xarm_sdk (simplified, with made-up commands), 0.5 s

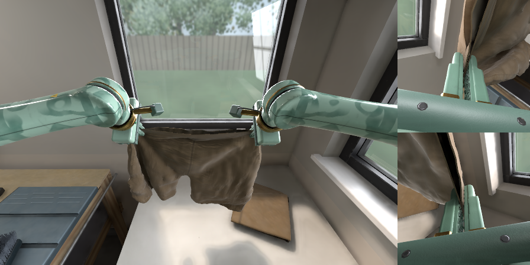R 536 -173 538, 71 -1 -70, 70 0 71, 4. L 534 182 547, 72 1 -69, -69 1 -72, 4. Base. Head 0 30. Camera 92 0 793, 87 0 -50, 0 -100 0
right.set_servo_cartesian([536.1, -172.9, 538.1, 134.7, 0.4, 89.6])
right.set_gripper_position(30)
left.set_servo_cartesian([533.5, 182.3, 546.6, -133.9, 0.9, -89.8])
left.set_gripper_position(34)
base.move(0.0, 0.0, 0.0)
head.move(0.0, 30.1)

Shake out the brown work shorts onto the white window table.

right.set_servo_cartesian([537.7, -173.3, 545.5, 135.0, 0.5, 89.5])
right.set_gripper_position(46)
left.set_servo_cartesian([534.8, 182.9, 553.1, -134.1, 0.9, -89.7])
left.set_gripper_position(0)
base.move(-0.6, 0.0, 0.0)
